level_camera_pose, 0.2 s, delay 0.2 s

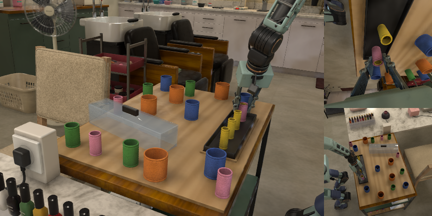R 293 378 979, 0 89 46, -100 0 0, 30. Base. Camera 443, 2 37 93, 100 -4 0
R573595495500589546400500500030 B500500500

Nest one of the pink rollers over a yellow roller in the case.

R573595495500589546400500500000
